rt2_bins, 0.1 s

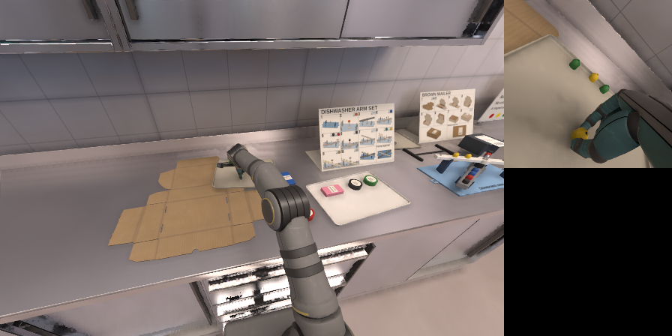R 680 58 17, 0 0 -100, 94 -33 0, 4, tips 13 28 104, 14 52 105, 5 36 60. Base. Camera 25 142 564, 78 -16 -61, -20 -98 0

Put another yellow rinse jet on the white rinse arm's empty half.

0 128 128 131 128 128 128 255 128 128 128 128 128 128 128 128 127 128 128 128
